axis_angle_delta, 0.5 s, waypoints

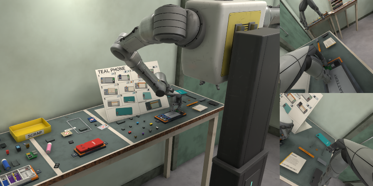R 370 -467 131, 0 0 -100, 100 -3 0, 104, tips 9 -10 133, 25 112 135, 7 113 135, -11 113 131. L 416 -221 16, -14 -1 -99, -1 100 -1, 4, tips 17 -35 122, 19 -65 123, 7 -47 75, -11 -45 66. Base. Camera -518 901 697, 69 -62 -37, -66 -75 2

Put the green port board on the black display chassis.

right position: 0.0 0.0 0.0; index: 0.0 0.0 0.0; middle: 0.0 0.0 0.0; ring: 0.0 0.0 0.0
left position: 0.1 0.0 -0.2; rotation: 0.56 0.81 0.18 0.1; gripper: 0.7; thumb: 0.0 0.2 0.0; index: 0.0 -0.2 0.0; middle: 0.0 0.0 0.0; ring: 0.0 0.0 0.0
base: 0.0 0.0 0.0
